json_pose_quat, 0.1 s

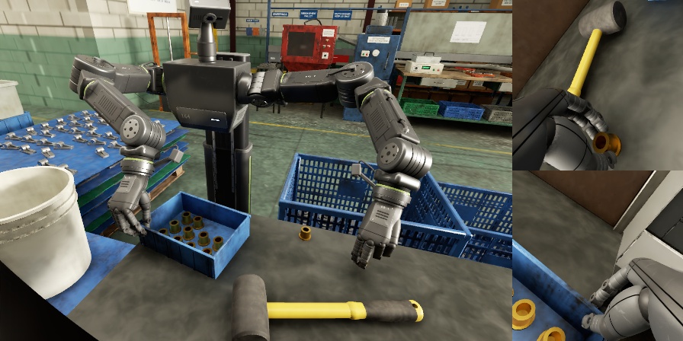R 609 110 52, 1 18 -98, 100 -6 0, 1, tips 13 31 105, 18 44 106, 3 44 104, -11 41 102, -24 41 92. L 517 554 36, -8 3 -100, -95 31 9, 21, tips 13 -23 104, 20 -56 105, 5 -57 105, -8 -34 49, -18 -33 45. Camera 940 448 424, -84 -24 -48, -29 96 3
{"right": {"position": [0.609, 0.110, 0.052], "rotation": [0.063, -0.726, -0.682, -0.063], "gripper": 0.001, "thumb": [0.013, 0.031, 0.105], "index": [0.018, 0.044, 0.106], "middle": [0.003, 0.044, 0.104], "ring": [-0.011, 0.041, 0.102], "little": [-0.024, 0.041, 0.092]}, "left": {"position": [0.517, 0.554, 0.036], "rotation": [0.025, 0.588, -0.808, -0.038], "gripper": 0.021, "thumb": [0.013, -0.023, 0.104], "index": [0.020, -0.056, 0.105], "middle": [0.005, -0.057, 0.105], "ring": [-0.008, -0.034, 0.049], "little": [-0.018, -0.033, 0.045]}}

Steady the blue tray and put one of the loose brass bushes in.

{"right": {"gripper": 0.000, "thumb": [0.013, 0.045, 0.100], "index": [0.017, 0.037, 0.103], "ring": [-0.011, 0.039, 0.102], "little": [-0.023, 0.040, 0.092]}, "left": {"position": [0.518, 0.504, 0.076], "rotation": [0.022, 0.512, -0.858, -0.040], "gripper": 0.006, "thumb": [0.014, -0.033, 0.101], "index": [0.019, -0.052, 0.104], "middle": [0.005, -0.052, 0.103], "ring": [-0.008, -0.034, 0.048], "little": [-0.018, -0.034, 0.044]}}
